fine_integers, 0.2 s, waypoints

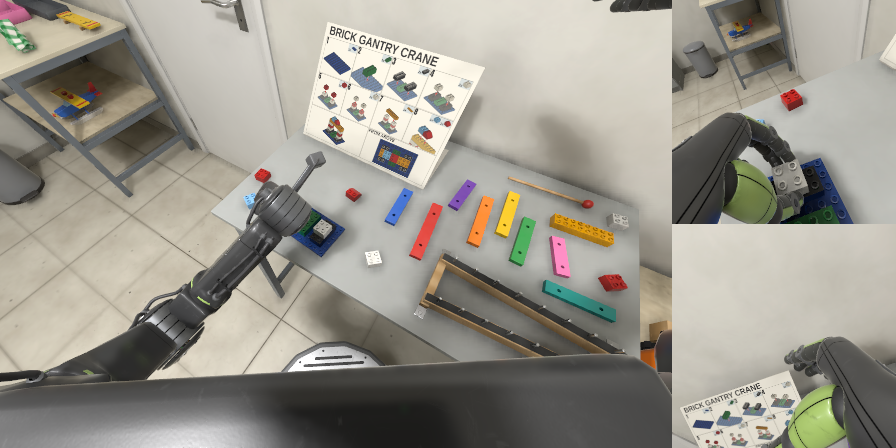R 436 -271 1277, 73 49 -49, 53 -85 -5, 96, tips 15 -12 123, 21 106 124, 4 106 125, -13 107 122, -28 104 102. L 473 86 854, 32 -25 -91, -63 -78 -1, 26, tips 15 -27 124, 23 -68 125, 6 -68 125, -10 -43 56, -22 -42 51. Base. Head -3 57. Camera 91 -5 1358, 54 -3 -84, -5 -100 0
43625,-27099,127739,-23769,-6490,-13705,9600,1494,-1203,12306,2112,10564,12424,394,10632,12533,-1255,10668,12163,-2815,10436,10223,47306,8565,85379,27798,-9884,5976,2619,1461,-2658,12424,2347,-6755,12545,646,-6799,12494,-998,-4315,5578,-2185,-4187,5061,0,0,0,-512,9991

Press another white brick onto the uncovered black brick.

43621,-27078,127747,-23772,-6502,-13721,9600,1492,-1200,12307,2112,10562,12425,393,10631,12533,-1256,10666,12164,-2816,10434,10224,47291,8528,84932,27829,-9831,5967,1083,1666,-4692,11816,2219,-5652,12233,599,-5886,12180,-1011,-4342,5565,-2148,-4188,5056,4,2,2,-494,9989
